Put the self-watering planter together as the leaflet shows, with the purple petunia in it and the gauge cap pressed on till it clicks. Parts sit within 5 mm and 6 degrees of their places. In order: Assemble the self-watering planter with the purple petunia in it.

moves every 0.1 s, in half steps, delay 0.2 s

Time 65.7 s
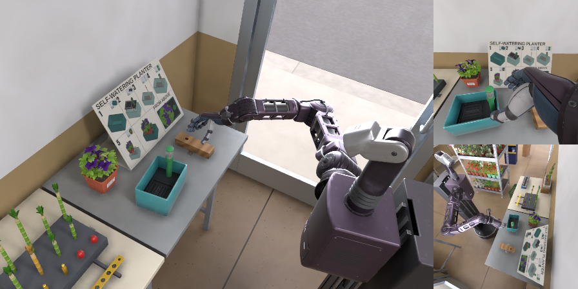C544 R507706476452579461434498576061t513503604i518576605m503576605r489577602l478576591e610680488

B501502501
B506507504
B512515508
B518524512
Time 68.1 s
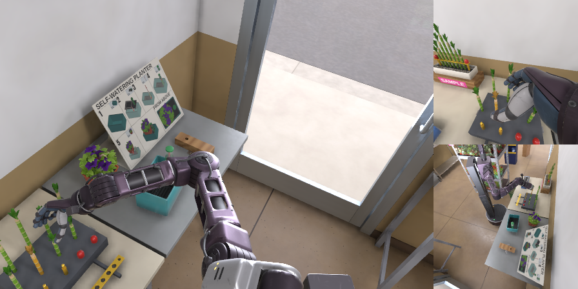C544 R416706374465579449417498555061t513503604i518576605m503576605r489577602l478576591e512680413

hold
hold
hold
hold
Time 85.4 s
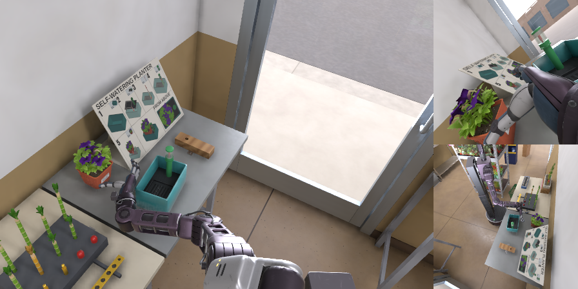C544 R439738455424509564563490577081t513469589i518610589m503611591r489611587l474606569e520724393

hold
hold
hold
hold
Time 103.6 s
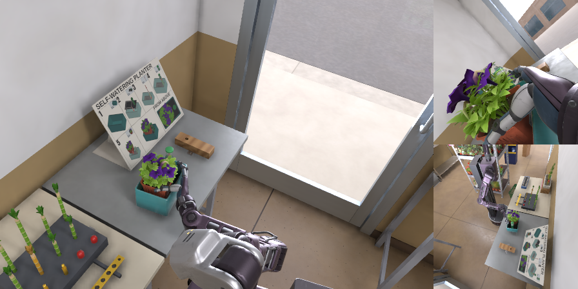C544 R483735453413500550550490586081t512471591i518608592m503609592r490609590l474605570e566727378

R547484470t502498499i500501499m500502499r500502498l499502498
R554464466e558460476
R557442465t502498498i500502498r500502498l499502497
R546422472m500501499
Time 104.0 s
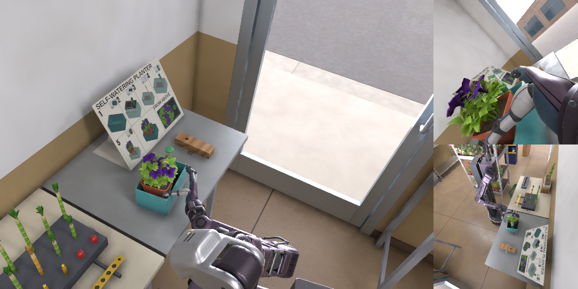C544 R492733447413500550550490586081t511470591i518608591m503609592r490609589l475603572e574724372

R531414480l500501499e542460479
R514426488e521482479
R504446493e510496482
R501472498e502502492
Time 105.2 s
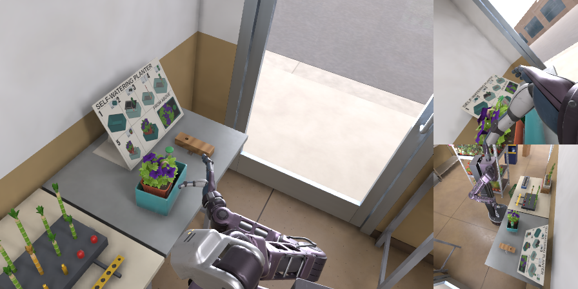C544 R503712441413500550549490586081t513469589i518610590m503611591r490611587l474606569e586713366

hold
hold
hold
hold
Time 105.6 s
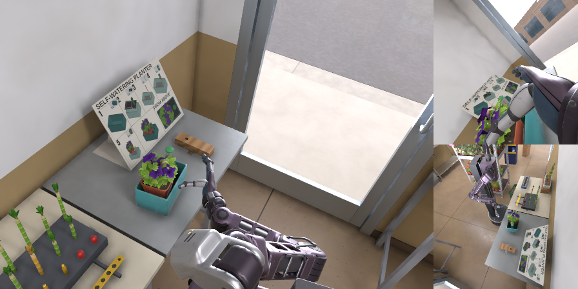C544 R503712441413500550549490586081t513469589i518610590m503611591r490611587l474606569e586713366

done
